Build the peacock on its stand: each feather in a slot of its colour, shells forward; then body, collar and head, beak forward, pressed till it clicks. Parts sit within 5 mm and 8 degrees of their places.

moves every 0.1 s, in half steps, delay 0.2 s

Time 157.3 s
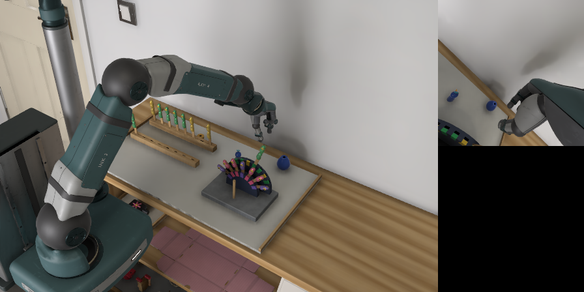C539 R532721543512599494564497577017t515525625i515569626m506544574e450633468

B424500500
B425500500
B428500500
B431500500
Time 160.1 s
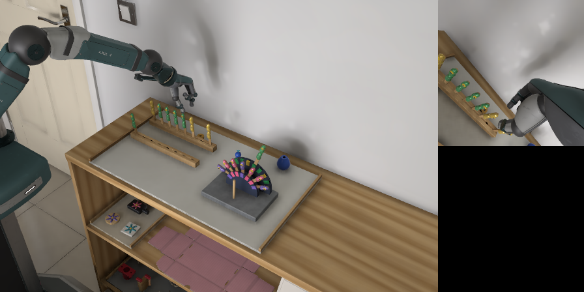C539 R477730590520597486562498579017t515525625i515569626m506544574e385643526

R542546481496498493500
R520536490
R508526493
R503514497
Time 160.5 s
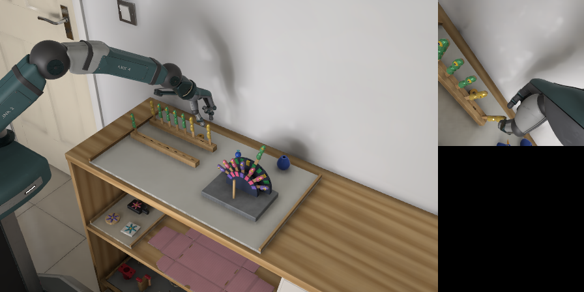C539 R492739583525595481560500580017t515525625i515569626m506544574e394653527

hold
hold
hold
hold
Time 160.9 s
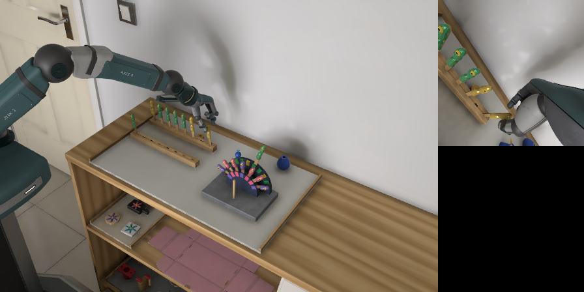C539 R493743582526595481560500580017t515525625i515569626m506544574e396655527

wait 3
R501498497t500506500i500494500
hold
Rt500506500i500494500
Rt500505500i500493500
Rt500505500i500494500
Rt500505500i501493500
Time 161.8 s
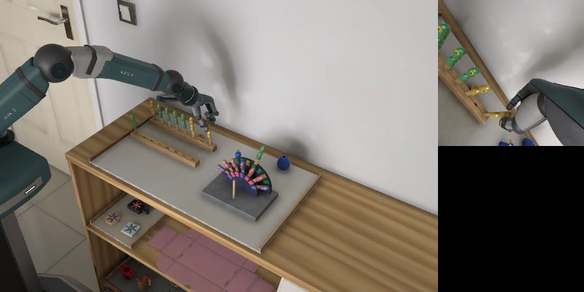C539 R493743582526595481560500580009t515530625i516564626m506544574e396655527

Rt500505500i501493500
hold
Rt500502499i500497499
R500492500m500499499
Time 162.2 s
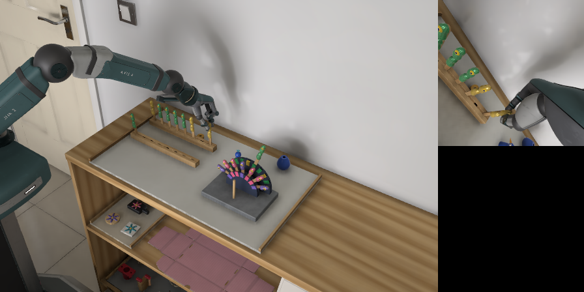C539 R493743582526595481560500580001t515535625i516557627m506544574e396655527

R500486500
R498480501
R497482499
R500488500
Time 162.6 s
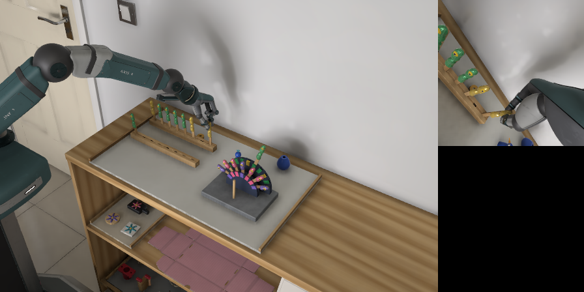C539 R493742582526595481560500580001t515534625i516557626m506543573e395654527

hold
hold
hold
hold
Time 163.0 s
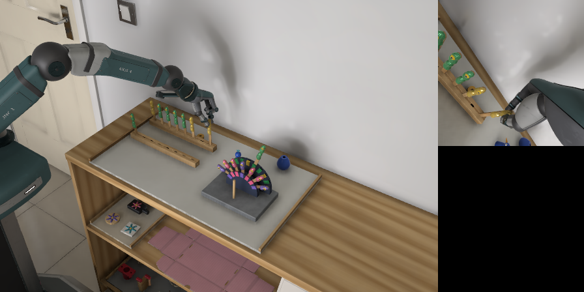C539 R493739582526595481560500580000t515534625i516557626m507543573e395653527

R499488498
R497474499
R491454497
R481444493500498500500
R462436487
